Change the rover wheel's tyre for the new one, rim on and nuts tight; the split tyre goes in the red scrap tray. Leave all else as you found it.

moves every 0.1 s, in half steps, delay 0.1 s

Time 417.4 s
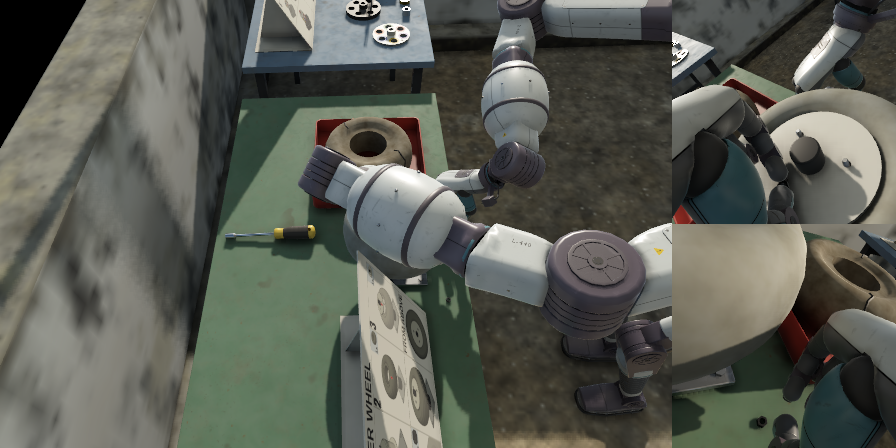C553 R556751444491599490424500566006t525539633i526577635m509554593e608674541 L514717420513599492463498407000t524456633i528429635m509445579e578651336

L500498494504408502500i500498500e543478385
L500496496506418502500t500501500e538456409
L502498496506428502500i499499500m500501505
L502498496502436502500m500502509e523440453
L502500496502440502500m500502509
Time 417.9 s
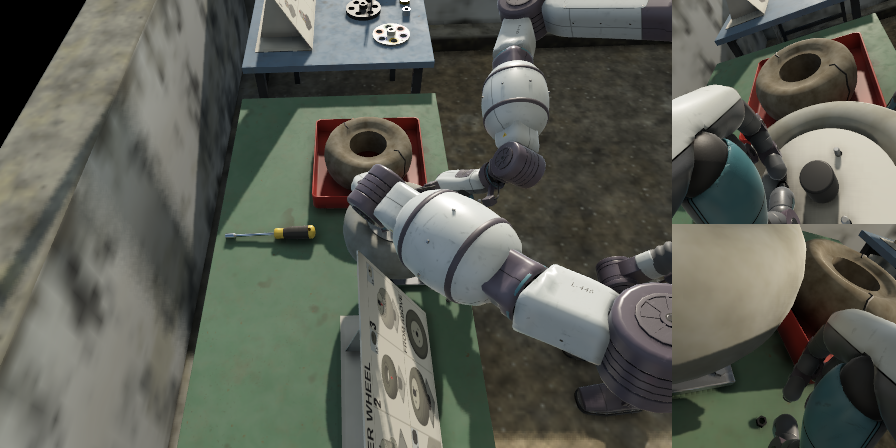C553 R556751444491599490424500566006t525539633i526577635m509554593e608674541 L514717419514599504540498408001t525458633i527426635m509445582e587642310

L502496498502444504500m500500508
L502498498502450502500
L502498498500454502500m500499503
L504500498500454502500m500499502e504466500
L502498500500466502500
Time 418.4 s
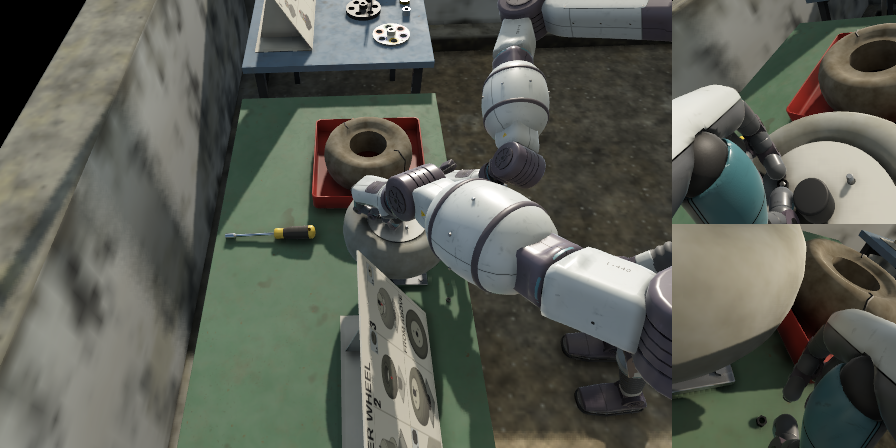C553 R556751444491599490424500566006t525539633i526577635m509554593e608674541 L515717418509599510578499438001t525458633i527426635m509446592e590626306

L500500500500484502500
hold
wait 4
L500498502
Lt500499500
hold
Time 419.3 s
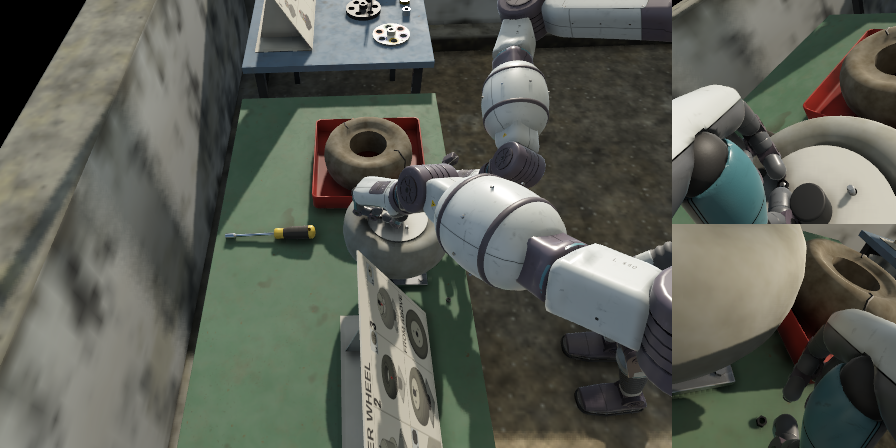C553 R556751444491599490424500566006t525539633i526577635m509554593e608674541 L515717418507599512585500447001t524457633i527426635m509445593e590624306

hold
Lt501498500i500502500
Lt501495500i501505500
hold
L500500502500502500500t500496500i500505500
Lt500501500i500501500
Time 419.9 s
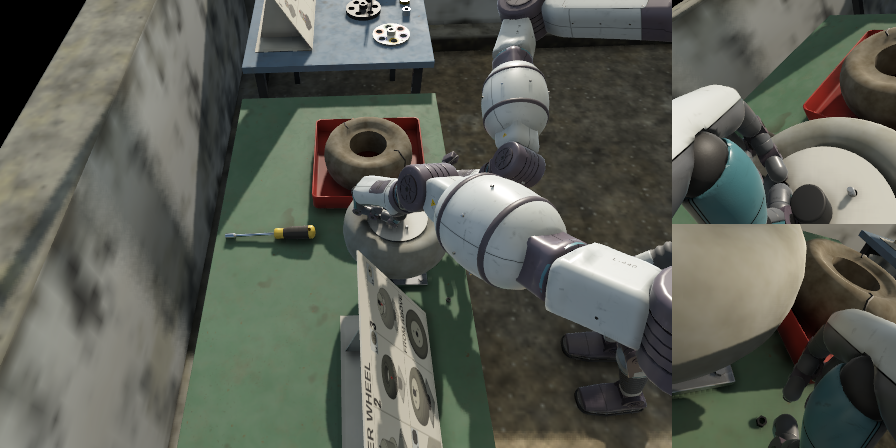C553 R556751444491599490424500566006t525539633i526577635m509554593e608674541 L515717418507599512585500447000t524454634i527429636m509445593e590624306

Lt501497498i501504498m500500499
Lt502493496i502507496m500501496
Lt502491495i502509495
L500502500500502500500m500500496
L500502500500506500500t501490495i501510495m500500496
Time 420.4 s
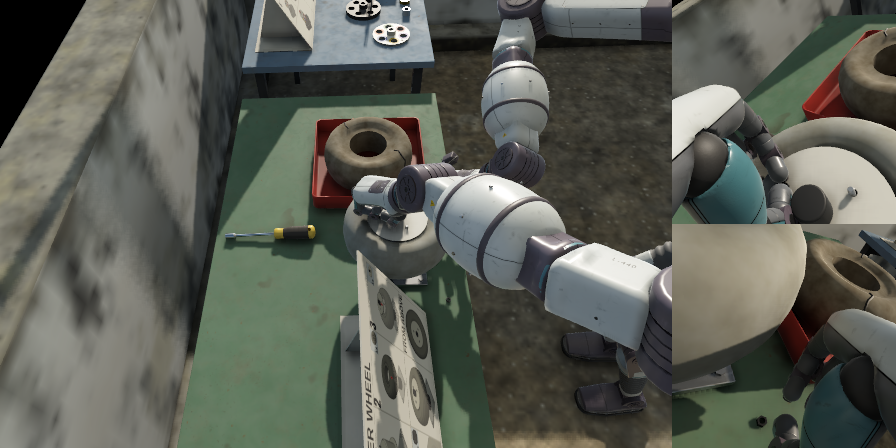C553 R556751444491599490424500566006t525539633i526577635m509554593e608674541 L514717419507599512584500446000t524454633i528430636m509446590e590624306

L500502502500520498500m500500496
L500502502500538500500m500500496
L498502502500546500500t502490495m500500496e498554494
L498502502500548500500
L498504502500552500500m500500496
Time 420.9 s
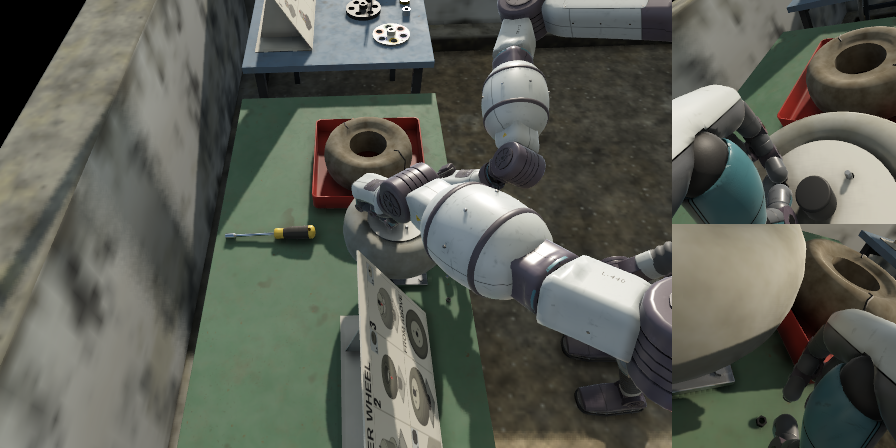C553 R556751444491599490424500566006t525539633i526577635m509554593e608674541 L514717419510599509565500424000t524454633i527430636m509446583e590630305

L498504502500558498500
L498504504500562498500
L498504504500568500500m500498498e475548553
L498504504500578500500
L500504506500586498500e463530595
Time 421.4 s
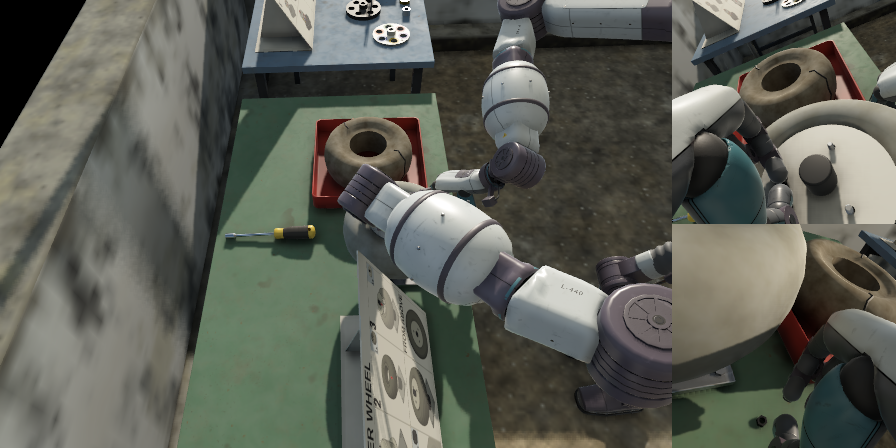C553 R556751444491599490424500566006t525539633i526577635m509554593e608674541 L514717419513599503519500402000t524454634i527430636m509445579e586646312

L500504506498596498500
L500504508498602500500e460508639
L502504508496606500500e466496653
L504504506496600500500e476492643
L502504504494562498500
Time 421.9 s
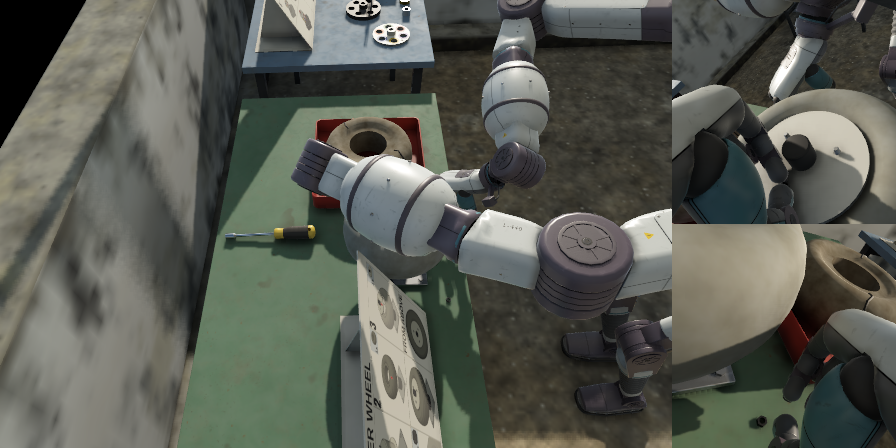C553 R556751444491599490424500566006t525539633i526577635m509554593e608674541 L514717420509599492427501432000t524455634i527430636m509444578e577651343

L502502502494522498500
hold
hold
L500500500500500500500
hold
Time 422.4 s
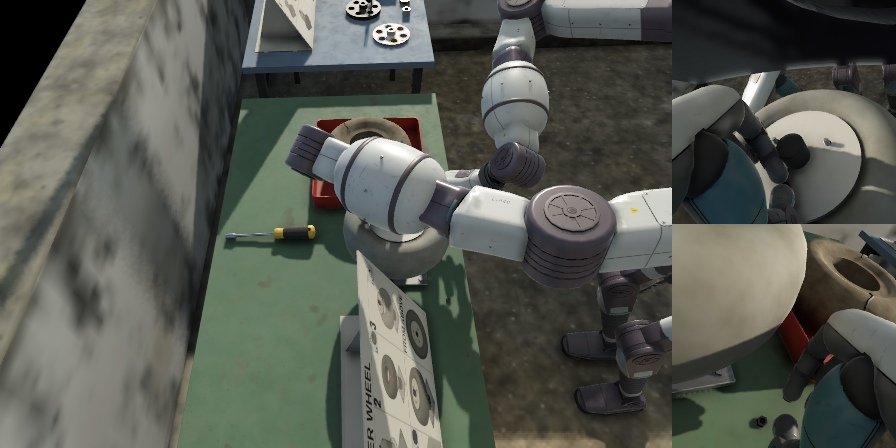C553 R556751444491599490424500566006t525539633i526577635m509554593e608674541 L514717420508599489416501446000t525455634i527431636m509444578e575650355

hold
hold
L500500500500500500500
hold
hold
hold
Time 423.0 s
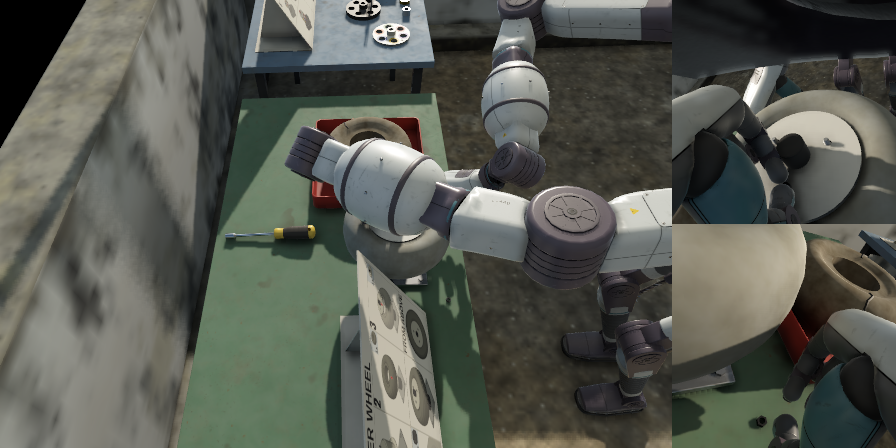C553 R556751444491599490424500566006t525539633i526577635m509554593e608674541 L514717421508599491416502446000t525455634i527431636m509444578e575651355

Li502508496
L500502500496500502500t500495498i501504498
L500504498494492502500t500501500i500501500
L500504496496454500500i500499500
L498504494498414500500e515506386
L496502490498396500500t500501500i499497500
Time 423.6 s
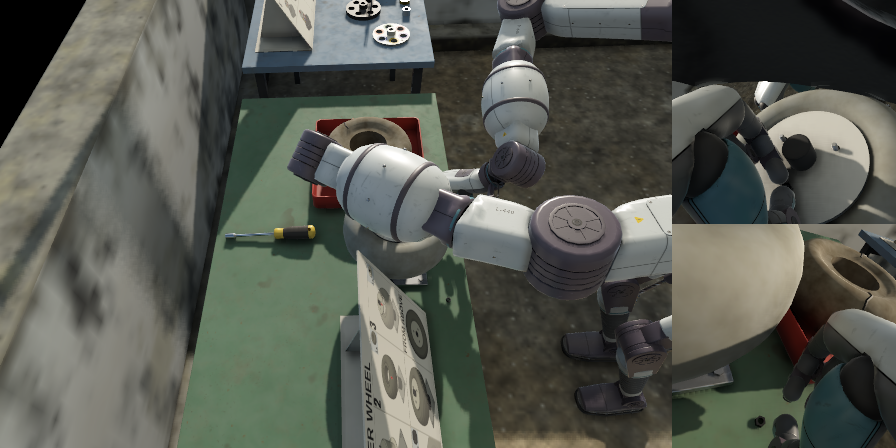C553 R556752444491599490425500566006t525539633i526577635m509554593e608674541 L514717421510599490430500428000t525457634i527431636m509444578e576651350

L498500488500394502500i499497500e538494351
L500500490502400502500t501503500e542486363
L502498494504406502500i500498500e543476381
L502498496504416502500t500501500m500500501
L502498494504428502500t499499500i500499500m500501506
